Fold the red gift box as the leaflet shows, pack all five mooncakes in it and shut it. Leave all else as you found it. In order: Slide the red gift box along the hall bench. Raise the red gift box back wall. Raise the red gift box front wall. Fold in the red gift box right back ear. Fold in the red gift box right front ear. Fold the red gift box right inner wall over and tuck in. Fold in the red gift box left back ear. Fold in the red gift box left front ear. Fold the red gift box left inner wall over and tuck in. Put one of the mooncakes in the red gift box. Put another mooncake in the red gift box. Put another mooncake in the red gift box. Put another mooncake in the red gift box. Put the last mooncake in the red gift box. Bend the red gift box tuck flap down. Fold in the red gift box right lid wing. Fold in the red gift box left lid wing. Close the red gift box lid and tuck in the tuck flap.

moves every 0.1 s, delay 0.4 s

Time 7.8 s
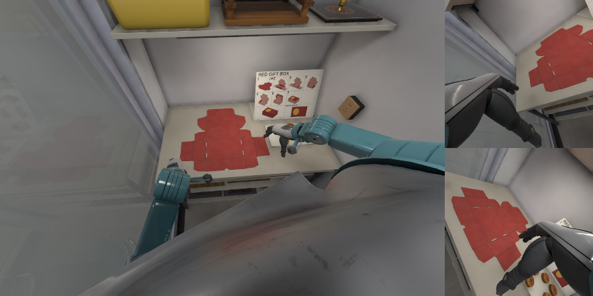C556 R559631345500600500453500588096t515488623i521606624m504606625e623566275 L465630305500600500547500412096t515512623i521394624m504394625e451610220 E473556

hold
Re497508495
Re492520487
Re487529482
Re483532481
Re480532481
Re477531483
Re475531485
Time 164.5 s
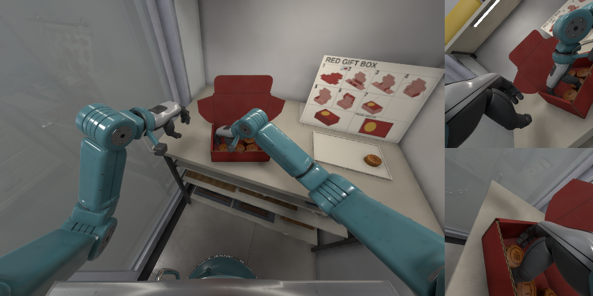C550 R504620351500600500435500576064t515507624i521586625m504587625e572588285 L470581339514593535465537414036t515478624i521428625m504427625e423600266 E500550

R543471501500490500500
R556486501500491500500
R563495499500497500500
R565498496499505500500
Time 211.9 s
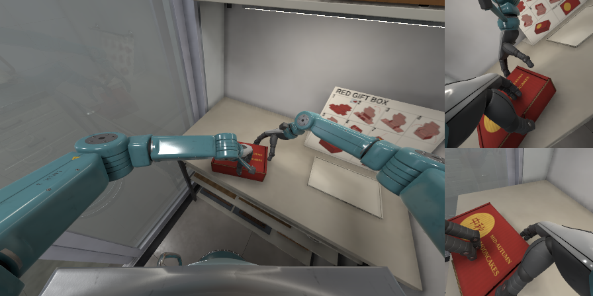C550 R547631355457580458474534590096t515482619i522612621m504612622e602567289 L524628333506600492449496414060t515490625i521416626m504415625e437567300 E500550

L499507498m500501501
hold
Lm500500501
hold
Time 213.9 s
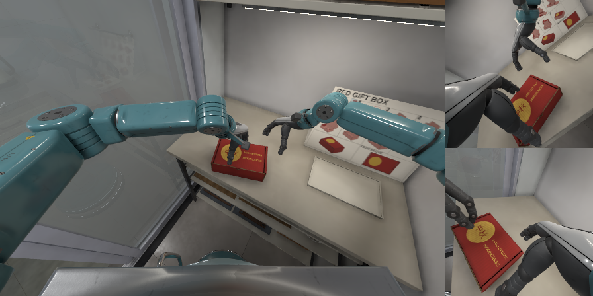C550 R552607347469592476482519597096t515482619i522612621m504612622e619554279 L516600331505599491449495414096t515512623i521398625m504394625e427552304 E500550

R499500499500500500500
hold
hold
hold
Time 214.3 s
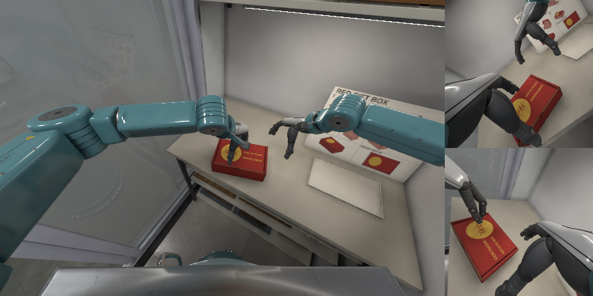C550 R554602341474595486485511598096t515482619i522612621m504612622e624551274 L516600331505599491449495414096t515512623i521398625m504394625e428552304 E500550

hold
hold
hold
hold
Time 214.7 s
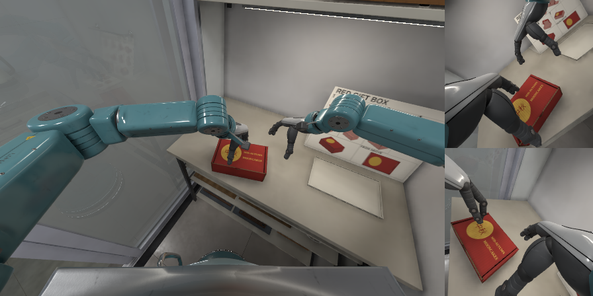C550 R554602341474596486485511598096t515482619i522612621m504612622e624551274 L516600331505599491449495414096t515512623i521397625m504394625e428552304 E500550

hold
hold
hold
hold
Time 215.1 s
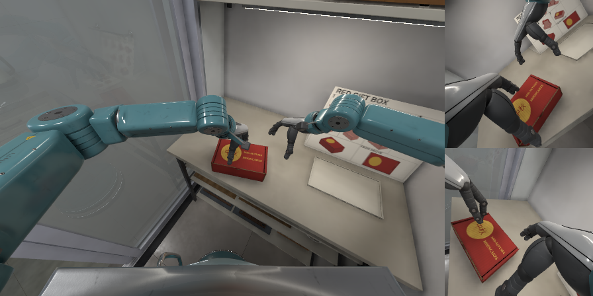C550 R554602341474595486485511598096t515482619i522612621m504612622e624551274 L516600331505599491449495414096t515512623i521397625m504394625e428552304 E500550

hold
hold
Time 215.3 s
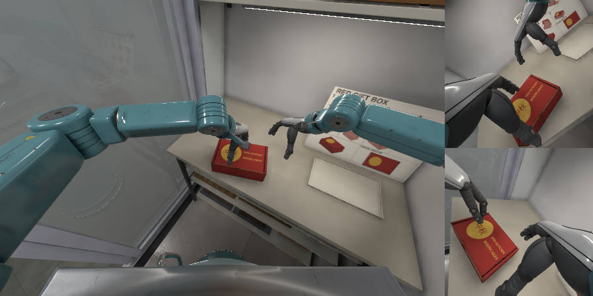C550 R554602341474595486485511598096t515482619i522612621m504612622e624551274 L516600331505599491449495414096t515512623i521397625m504394625e428552304 E500550

hold
hold
hold
hold
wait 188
done
